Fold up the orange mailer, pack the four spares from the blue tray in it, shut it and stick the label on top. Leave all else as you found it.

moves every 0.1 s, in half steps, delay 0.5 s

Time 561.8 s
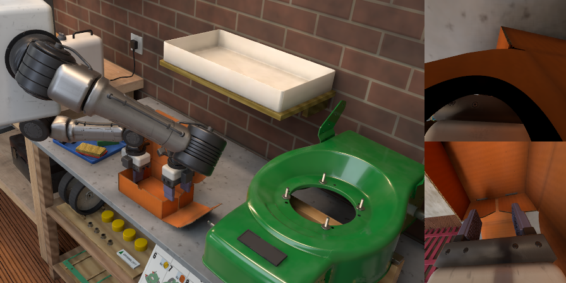C530 R488723554500600500567500574060e502639484 L450736589500600500575500433011e368689596

L497508499
L499512498
L499518498
L499522498500500500496
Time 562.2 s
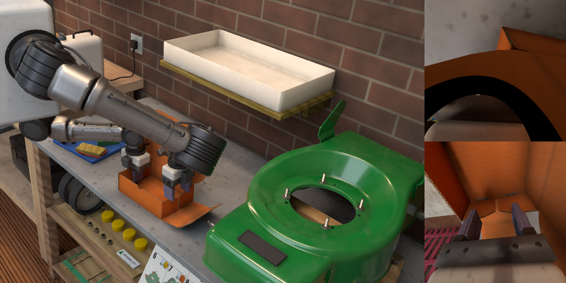C530 R488723554500600500567500574060e502639484 L449736589500600500575500433009e368689597

L499528498500500500508
L499532498
L499534498
L499536498
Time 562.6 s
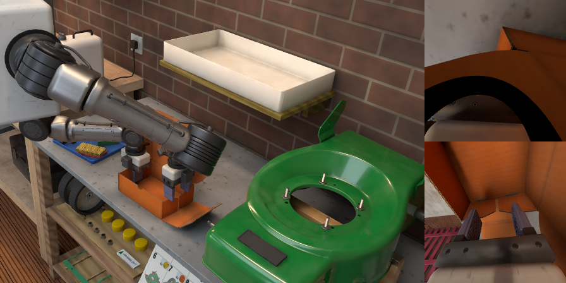C530 R488723554500600500567500574060e502639484 L449736590500600500575500433009e368689596

hold
hold
hold
hold
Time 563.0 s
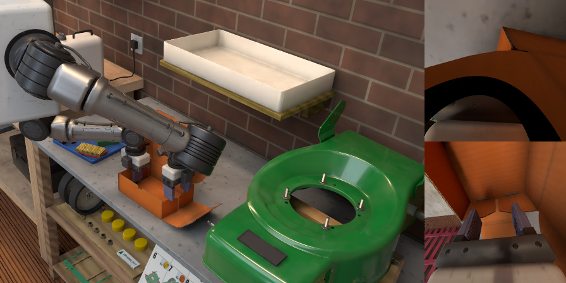C530 R488723554500600500567500574060e502639484 L449736590500600500575500433008e368689596

L499532496
L499534496
L499536496
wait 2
L499530496499500498510
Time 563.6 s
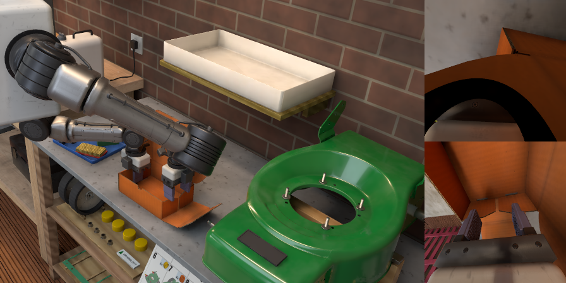C530 R488723554500600500567500574060e502639484 L449737590500600500575500434009e368689596

L499526496500500500504
hold
L499528496
L497526499500500500500
